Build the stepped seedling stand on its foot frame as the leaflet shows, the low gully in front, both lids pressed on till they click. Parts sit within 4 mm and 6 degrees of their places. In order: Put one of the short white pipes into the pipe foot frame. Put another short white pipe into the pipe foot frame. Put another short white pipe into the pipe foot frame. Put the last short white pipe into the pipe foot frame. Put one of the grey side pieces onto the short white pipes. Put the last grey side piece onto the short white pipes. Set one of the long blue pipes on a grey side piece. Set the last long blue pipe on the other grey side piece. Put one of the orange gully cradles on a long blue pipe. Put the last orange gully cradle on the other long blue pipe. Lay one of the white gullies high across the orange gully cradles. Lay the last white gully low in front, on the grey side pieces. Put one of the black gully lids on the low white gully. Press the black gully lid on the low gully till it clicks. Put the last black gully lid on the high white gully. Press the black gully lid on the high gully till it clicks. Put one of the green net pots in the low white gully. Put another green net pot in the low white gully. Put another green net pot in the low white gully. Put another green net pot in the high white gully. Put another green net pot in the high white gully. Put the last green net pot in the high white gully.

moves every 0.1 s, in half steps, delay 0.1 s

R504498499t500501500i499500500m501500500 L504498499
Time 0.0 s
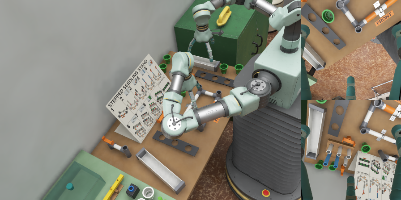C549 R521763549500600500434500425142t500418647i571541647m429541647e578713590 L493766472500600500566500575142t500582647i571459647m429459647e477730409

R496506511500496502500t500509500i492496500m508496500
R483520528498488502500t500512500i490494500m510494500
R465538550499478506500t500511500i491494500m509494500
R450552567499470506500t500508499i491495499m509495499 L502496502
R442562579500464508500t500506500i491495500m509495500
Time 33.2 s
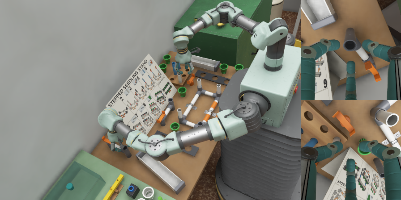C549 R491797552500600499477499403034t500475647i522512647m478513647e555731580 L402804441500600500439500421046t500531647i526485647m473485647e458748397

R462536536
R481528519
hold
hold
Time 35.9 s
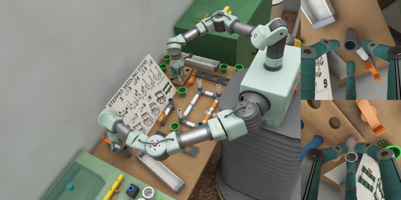C549 R482813559500600500481500402019t500483647i515509647m485509647e550740576 L402804441500600500439500421046t500531647i526485647m473485647e458748397

R502484500i483490490m517490490
R502458500t500513493
R504436494
R507428484500498500500
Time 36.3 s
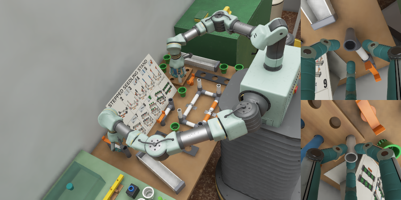C549 R482811559500600500481500402016t500485646i514508646m486508646e550739576 L402804441500600500439500421046t500531647i526485647m473485647e458748397

R512430459500494500500
R519434431500490500500
R525442403500488500500
R528450384500484500500
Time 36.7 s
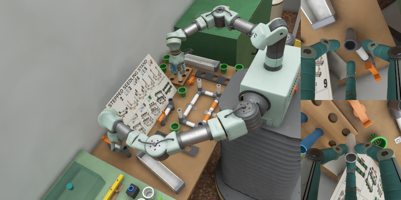C549 R483800554500600500483500401016t500484646i514508646m486508646e550732576 L402804441500600500439500421046t500531647i526485647m473485647e458748397

R532462374500484498500
R532470370498482498500
R534478366498482498500
R534482368498482500500
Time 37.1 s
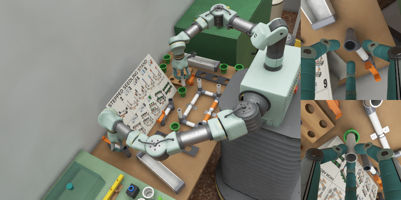C549 R488793534500600501492501400016t500484646i514508646m486508646e546728573 L402804440500600500439500421046t500531647i526485647m473485647e458748397

R534488366500482500500
R534490366500482500500
R534494366500482500500
R534498366498482500500
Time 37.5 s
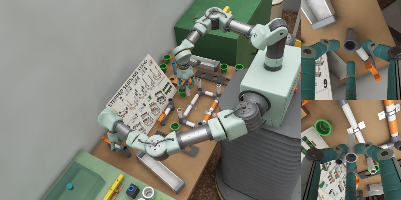C549 R493791512500600500503500400016t500484646i514508646m486508646e539727565 L402804441500600500439500421046t500531647i526485647m473485647e458748397

R534502366498484500500
R534504366498484500500
R534508370500484500500
R532510378500484500500
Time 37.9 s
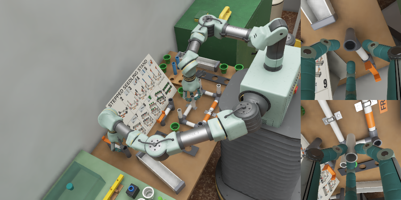C549 R498791490500600500512500401016t500484646i514508646m486508646e529729553 L402804441500600500439500421046t500531647i526485647m473485647e458748397

R527518397500486500500
R522526423498490500500
R516526451498494500500
R509518476498496500500
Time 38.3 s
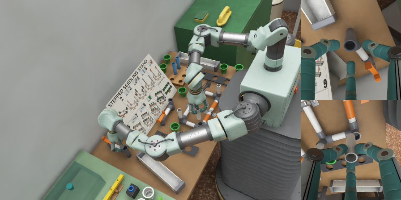C549 R502794472500600501520501402016t500484646i514508646m486508646e521731539 L402804440500600500439500421046t500531647i526485647m473485647e458748397

hold
hold
hold
R502504502 L504510500
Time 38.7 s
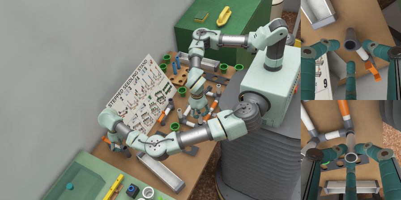C549 R503797469500600500522500402016t500484646i514508646m486508646e520733537 L402804441500600500439500421046t500531647i526485647m473485647e458748397

R500510502i483491490m516489490 L506522500500500502500
R500516502 L506538502
R500518502 L504544502
R502520502 L504544502
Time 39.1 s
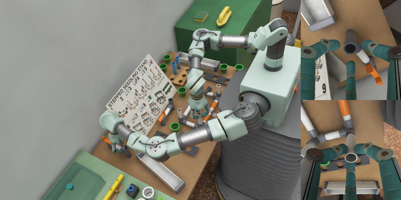C549 R503799469500600500522500402016t500484646i514508646m486508646e520734537 L402808441500600500439500421046t500531647i526485647m473485647e458750397

R502522502 L504536500
R504526502 L504522500
R504530500
R504530500500500502500
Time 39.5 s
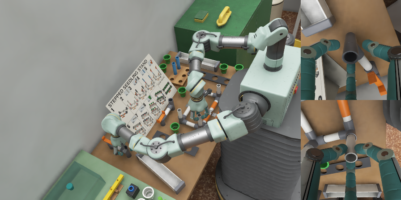C549 R503803469500600500522500402016t500484646i514508646m486508646e520737537 L402814441500600500439500421046t500531647i526485647m473485647e459754398

R502524500
R502514500
hold
hold
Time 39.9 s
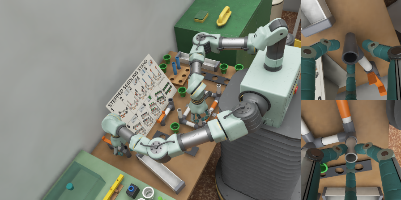C549 R503807469500600500522500402016t500484646i514508646m486508646e521740537 L402814441500600500439500421046t500531647i526485647m473485647e459754398

hold
Rt500510495i487493493m513492493 Lt500495500i496502500m504502500
Rt500503499i495498498m504497498 Lt500494500i495503500m505503500
Rt500499500i501500500m499500500 Lt500494500
Rt500498500i502501500m498501500 Lt500494500i495503500m505503500
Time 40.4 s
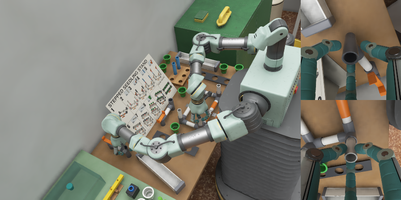C549 R503807469500600500522500402017t500484646i514508646m485508646e521740537 L402814441500600500439500421038t500527647i523487647m477487647e459754398

Rt500497500i503502500m497502500 Lt500494500i495503500m505503500
Rt500496500i503502500m497502500 Lt500494500i495503500m505503500
Rt500495500i504503500m496503500 Lt500494500i495503500m505503500
Rt500496500i504502500m497502500 Lt500499499i498501499m502501499
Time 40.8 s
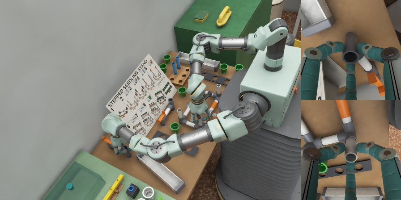C549 R503807469500600500522500402024t500480646i517510646m482510646e521740537 L402814441500600500439500421027t500521647i519489647m481489647e459754398

Lt500490495i486508493m514508493
Lt500480489i475514483m526514483
R502494502t500499500 L504492500t500473485i468518476m532518476
R504474504 L504468502
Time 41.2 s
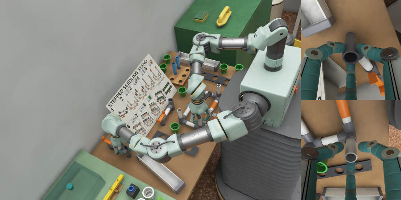C549 R503807469500600500522500402031t500477646i520512646m479512646e521740537 L402814441500600500439500421023t500519646i517490646m482490646e459754398

R504450510 L506438500t500475486i469517478m531518478
R507428528 L508404500500504500500
R513418553 L514382497500508500500
R520420583 L524366495500514500500
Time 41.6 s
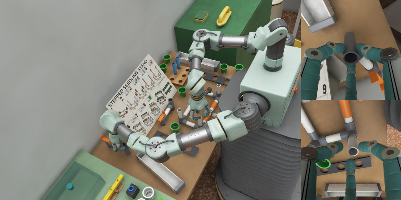C549 R503800471500600500522500402031t500476646i521512646m479512646e521736538 L403805441500600500438500422023t500518646i516490646m482490646e459750397

R527428611 L534360490500522500500
R534440626 L547360488500532500500
R541450636 L561364485500542500500
R549462638 L575372482500554500500i471518479
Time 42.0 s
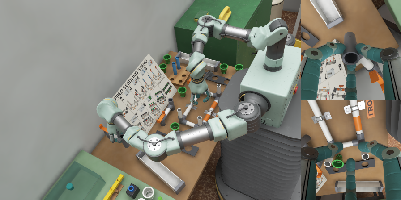C549 R507788489499600500522500402031t500476646i521512646m479512646e529727553 L408783439499600500428500430023t500518646i516490646m482491646e458738392

R553470638 L589382482500566500500
R561478635 L603396483500580500500
R565482633 L613410487500590498500
R572486631 L618430494500600498500
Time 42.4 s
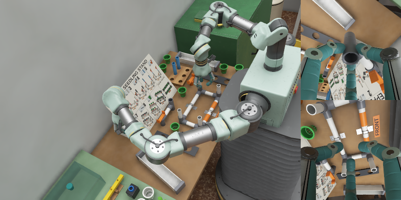C549 R515784512499600499522500402031t500476646i521512646m479512646e546723572 L422764436499600500407499462023t500518646i516490646m482491646e461726382

R578488628 L618448502500604498500i471518479m532517478
R584490624 L615466512500606500500
R590494620e655490559 L611478521500606500500
R596498616 L604490533500608500500
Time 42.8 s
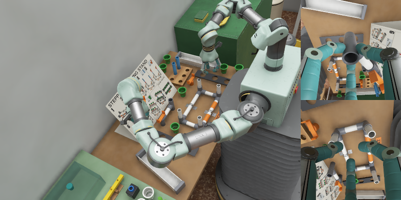C549 R527782533499600499522500402031t500476646i521512646m479512646e569721586 L441756437499600500402499520023t500518646i517490646m483490646e465720375

R600498613 L598500541500608498500
R603500609 L591510554500608498500e484502539
R607502603 L587518562500606498500e478508551
R603504591 L580528572500606500500
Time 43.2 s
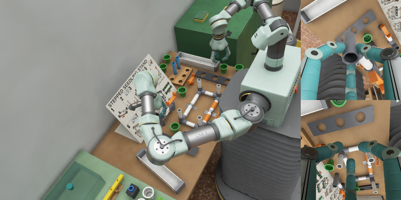C549 R543782552499600499522500402031t500476646i521512646m479512646e596721593 L456757444499600500431499573023t500518646i517490646m483490646e464718377

R594504576 L576534580500606500500
R564502549 L568542591500606500500
L563548599500606498500
L555556607500606498500
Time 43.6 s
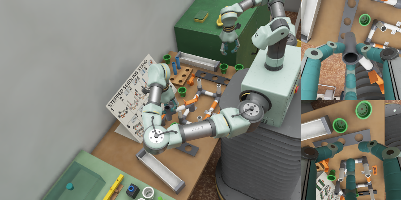C549 R557783564499600499522500402031t500476646i521512646m479512646e620725593 L468763458499600500485500599023t500518646i517490646m483490646e460720388

L547562612500602498500
R500498498 L539566608502592500500
L533566599502580500500
L524564575502560500500
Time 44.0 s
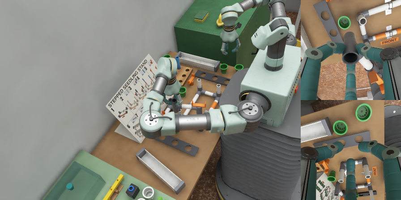C549 R557783564500600500522500402031t500476646i521512646m479512646e622725593 L475773477500600499541501591023t500518646i517490646m483490646e457722408

L516558551502540500500
L507540526502520500500
hold
hold
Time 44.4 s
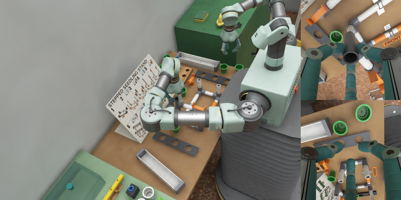C549 R557783565500600500522500402031t500476646i521512646m479512646e622725593 L478782486499600500560500580023t500518646i517490646m483490646e456727418

hold
L502498498
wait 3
R498496496 L500498494
hold
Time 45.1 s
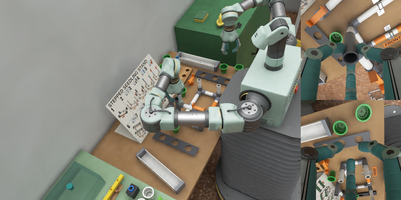C549 R557783564500600500522500402031t500476646i521512646m479512646e622725593 L478783486499600500560500580023t500518646i517490646m483490646e456727419

hold
L500498496
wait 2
L500498498500504498500
L500500498500506496500
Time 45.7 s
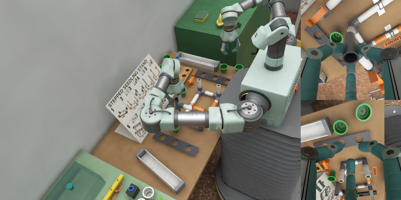C549 R557783564500600500522500402031t500476646i521512646m479512646e621725593 L478783485499600500560500580023t500518646i517490646m483490646e456727418

L500502498500508494500
L498504498500506494500
L500508498
L500512496
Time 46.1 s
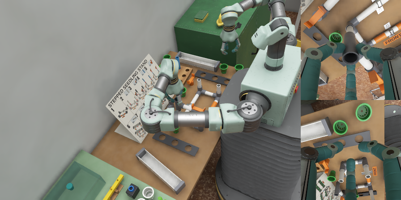C549 R557783564500600500522500402031t500476646i521512646m479512646e621725593 L477784486502600500563498577023t500518646i517490646m483490646e456728418

L502518496500502498500
L502522496
L500526498
L500530498
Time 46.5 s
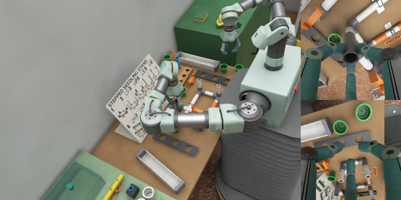C549 R557783564500600500522500402031t500476646i521512646m479512646e621725593 L477787485503600500564498577023t500518646i517490646m483490646e456730418

L500530498
L502524496
L502514496
hold
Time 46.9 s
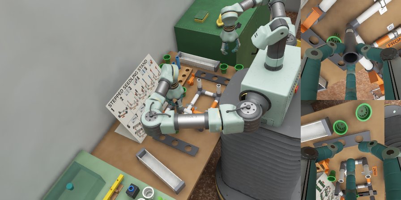C549 R557783564500600500522500402031t500476646i521512646m479512646e621725593 L477792485503600500564498577023t500518646i517490646m483490646e456733418

hold
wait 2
Lt500487494i484510492m518509491
Lt500499500i499500500m501500500
Lt500502500i501499500m499499500
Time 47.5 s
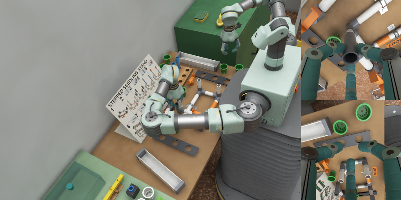C549 R557783564500600500522500402031t500476646i521512646m479512646e621725593 L477793485503600500564498577023t500518646i517490646m482490646e456734418

Lt500503500i502499500m498499500
Lt500503499i503499499m498499499
Lt500508500i507497500m494496500
Lt500509500i508496500m493496500
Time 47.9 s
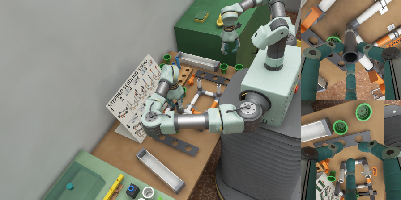C549 R557783564500600500522500402031t500476646i521512646m479512646e621725593 L477793485503600500564498577029t500522646i519489646m480489647e456734418

Li506496500
Li503498500
hold
hold
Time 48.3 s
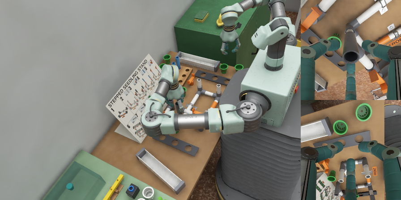C549 R557783564500600500522500402031t500476646i521512646m479512646e621725593 L477793485503600500564498577046t500531646i527485646m473485647e456734418

L502496498
L500486498
L500466500
L498446506500502500500
L495434514500508502500
L487438529500516502500
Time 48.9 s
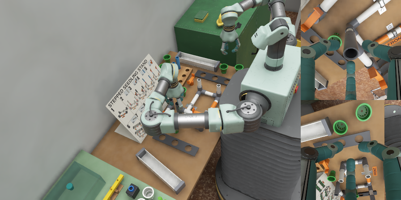C549 R557783564500600500522500402031t500476646i521512646m479512646e621725593 L477789486503600500564498576046t500531646i526485646m473485647e456731418

L480452545500524502500
L475476561500532502500e509484556
L470502576500538502500e511498568
R500498498 L466530582502542502500
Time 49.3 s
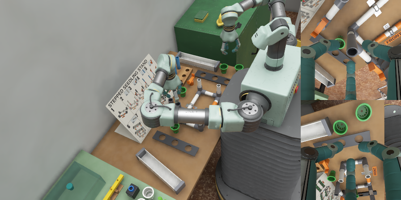C549 R557783564500600500522500402031t500476646i521512646m479512646e621725593 L474780492502600500573499569046t500531646i527485646m473485647e457724424

L466558584502542504500
L469578572502538504500
L477588557502532504500
L484588539500522502500
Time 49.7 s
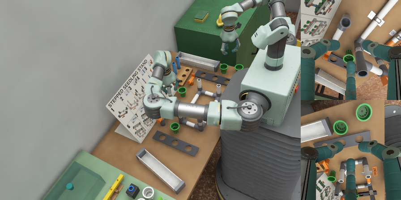C549 R557783564500600500522500402031t500476646i521512646m479512646e621725593 L469788506501600499587499550046t500531646i527485646m473485647e459728436

L491580520
L496560508500506500500
L498534500
hold
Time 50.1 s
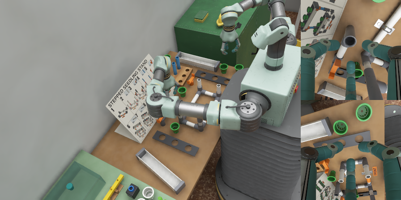C549 R557783564500600500522500402031t500476646i521512646m479512646e621725593 L466802511501600499591500541046t500531646i527485646m473485647e461735442

hold
hold
hold
L500510500502498502500
L500522502
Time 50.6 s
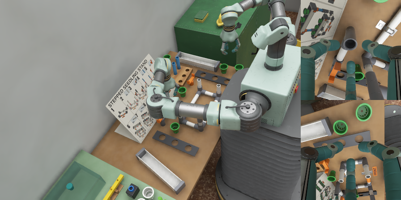C549 R557783564500600500522500402031t500476646i521512646m479512646e621725593 L466804511500600499591500541046t500531646i527485646m473485647e461737442

L500538502502498502500
L502544500
L500542498
L502536496
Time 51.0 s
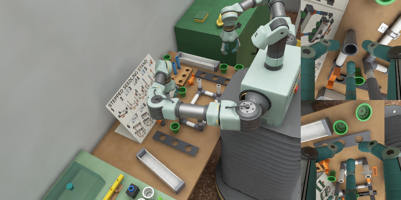C549 R557783564500600500522500402031t500476646i521512646m479512646e621725593 L466809512500600500591500541046t500531646i527485646m473485647e461740442

L500522498
hold
L502502498
hold
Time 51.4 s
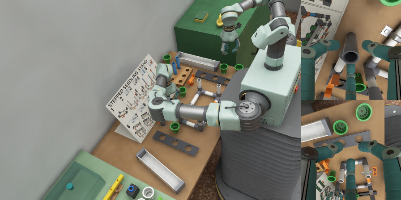C549 R557783564500600500522500402031t500476646i521512646m479512646e621725593 L466814512499600500591500542046t500531646i527485646m473485647e462743442

L502498496
hold
hold
Lt500497500i497501500m504502500
Lt500496500i497502500m505503500
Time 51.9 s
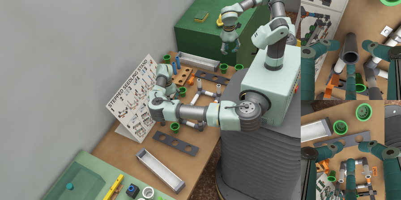C549 R557783564500600500522500402031t500476646i521512646m479512646e621725593 L466814512499600500591500542046t500531646i526485646m473485647e462743442

Lt500496500i497502500
Lt500496501i497502501m505503500
Lt500496501i497502501m505503500
Lt500495500i496502500m505503500
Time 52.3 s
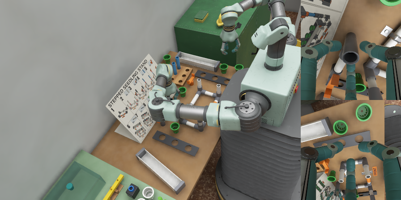C549 R557783564500600500522500402031t500476646i521512646m479512646e621725593 L466814512499600500591500542036t500526647i523487647m479488647e462743442

Lt500494500i495503500m505503500
Lt500494500i495503500m505503500
Lt500497500i495503500m503501500
Lt500494497i493504496m508504496
Lt500485492i481511489m520512488
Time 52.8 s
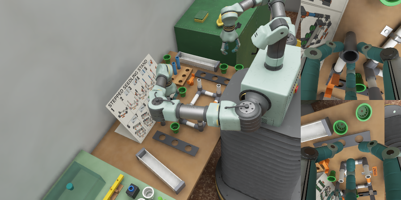C549 R557783564500600500522500402031t500476646i521512646m479512646e621725593 L466814512499600500591500542027t500521648i519489648m483490648e462743442

Lt500475486i471517479m530518478
L500494498t500474485i469518477m532519476
L502470498
L502442500500498500500
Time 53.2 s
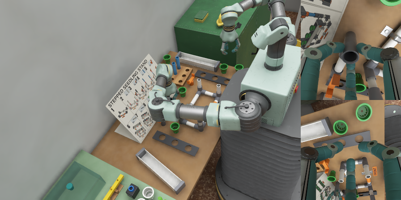C549 R557783564500600500522500402031t500476646i521512646m479512646e621725593 L466814512499600500591500542023t500519646i518490646m484491646e462743442

L504410504502494500500
L507388512500490500500e503442512
L513376523500480500500e509436524
L520372537500470500500e518430541
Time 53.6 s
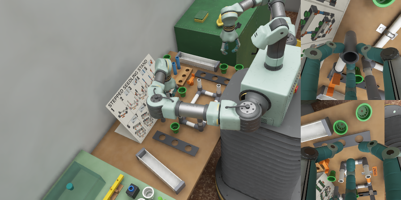C549 R557783564500600500522500402031t500476646i521512646m479512646e621725593 L466803513499600501590500544023t500519646i518489646m484491646e461736442

L531376555500454500500e531428563
L543386568500438500500e542436578
L560406577500422500500e550456586
L574424579500410500500
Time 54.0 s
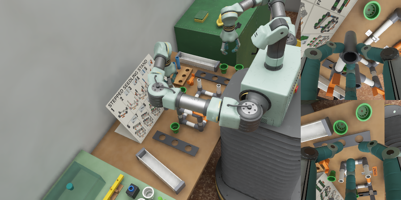C549 R557783564500600500522500402031t500476646i521512646m479512646e621725593 L470783521499600501578500563023t500519646i518489646m484491646e465725450

L587448570500402500500
L599472557500398500500
L610494539500396500500
L615510524502398500500
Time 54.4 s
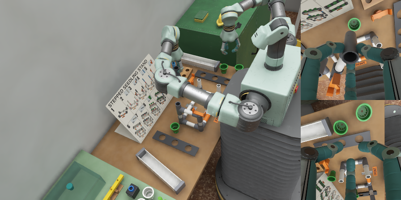C549 R557783564500600500522500402031t500476646i521512646m479512646e621725593 L483773534499600500536500593023t500519646i518489646m484491646e473721464

L614524506502406500500
L608534495502416500500e524560537
L588542490500434498500e517562525
L564544489500454498500e513560519
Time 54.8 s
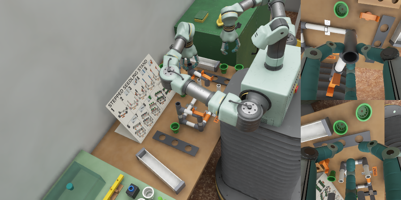C549 R557783564500600500522500402031t500476646i521512646m479512646e621725593 L502776537499600501482499598023t500519646i518489646m484491646e478727471

L536532490500474498500e509538512
hold
hold
hold
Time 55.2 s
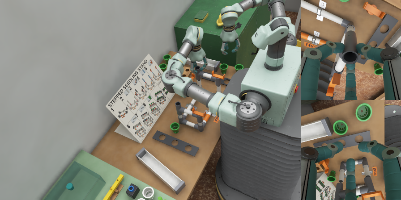C549 R557783564500600500522500402031t500476646i521512646m479512646e621725593 L510783536500600500462499593023t500519646i518489646m484491646e479734473

hold
L502502498498504496500
L502508498498506494500
L502512498498506494500
L500514498
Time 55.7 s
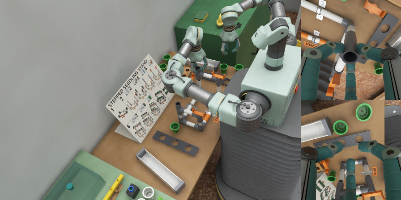C549 R557783564500600500522500402031t500476646i521512646m479512646e621725593 L510783536501600500463501593023t500519646i518489646m484491646e479735473

L500518496
L500522496
L500526496
L500530498
